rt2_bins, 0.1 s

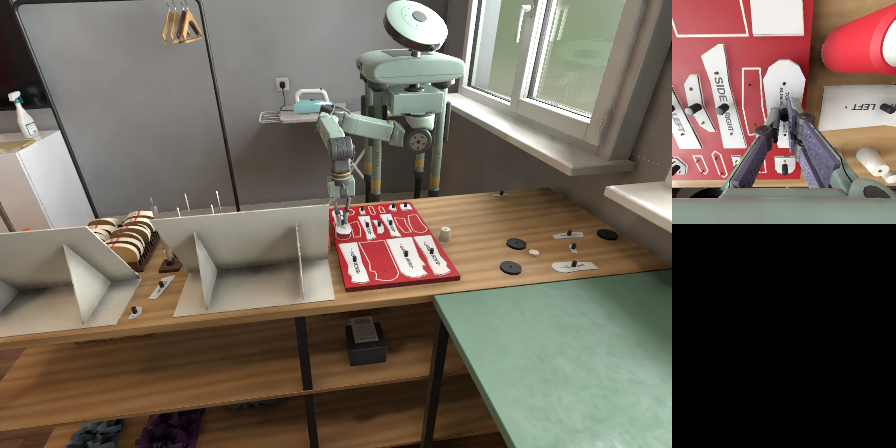R 599 -342 62, 0 0 -100, 3 -100 0, 9. Base. Camera 1706 -427 666, -87 5 -49, 8 100 -4

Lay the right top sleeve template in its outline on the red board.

0 128 128 126 128 128 128 255 128 128 128
